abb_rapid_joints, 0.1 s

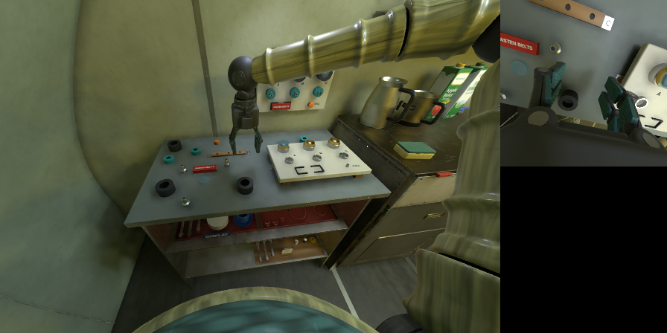R joints 137 32 57 112 -54 -74 63, 634 -66 106, 0 0 -100, 0 -100 0, 70. Torso joints 399. Base. Head -8 40. Camera 134 -12 437, 76 -11 -64, -14 -99 0
MoveAbsJ [136.9,31.8,57.3,111.8,-54.5,-74.3,63.3], vmax, fine, tool0;
g_MoveTo 70.1;
Set_torso [398.9];
Set_base [0.0,0.0,0.0];
Set_head [-7.9,40.1];

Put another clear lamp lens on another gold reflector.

MoveAbsJ [136.0,27.3,58.9,112.3,-53.5,-71.6,67.5], vmax, fine, tool0;
